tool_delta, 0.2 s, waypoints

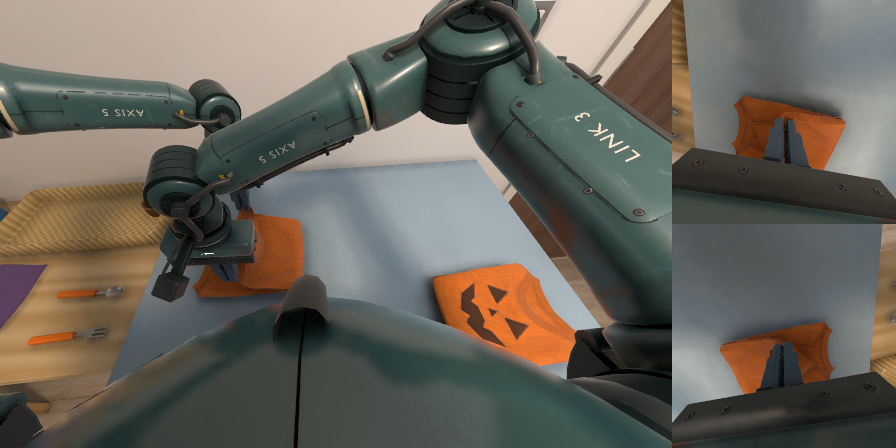R -184 383 193, -11 99 0, -99 -11 -11, 3. L -202 386 361, -10 100 -1, 99 10 11, 4. Base. Head -6 52. Camera 487, 0 78 62, 100 0 0

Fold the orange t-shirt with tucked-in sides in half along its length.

R500508509499500500503 L500492509501500500496 B500500500
